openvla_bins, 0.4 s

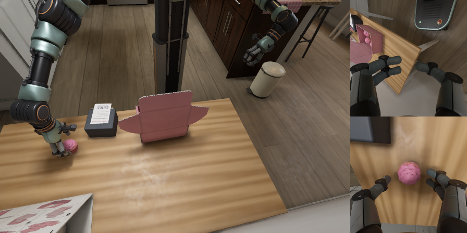R -449 109 708, -9 53 84, 22 83 -50, 75, tips 0 -47 146, 12 45 147, -12 46 147. L 368 -266 876, -55 69 47, 68 4 74, 26, tips 0 22 129, 12 -21 130, -12 -21 130. Base. Camera 1506, 6 -58 -81

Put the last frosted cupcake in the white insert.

127 138 142 128 128 128 153 128 128 128 128 128 128 128 128 128 128 128 128 128 128 128 52 128 128 128 128 128 128 128 128 128 128 128 128
